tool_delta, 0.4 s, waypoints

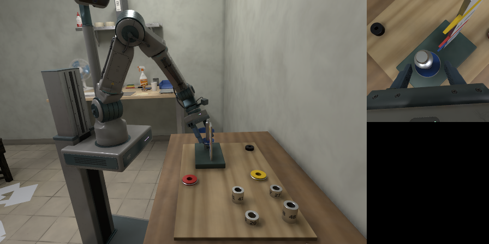R 84 378 859, 37 86 -34, -68 0 -74, 67. Camera 1328, -2 33 94, 100 5 0

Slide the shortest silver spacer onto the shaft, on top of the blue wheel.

R491547460500501500497
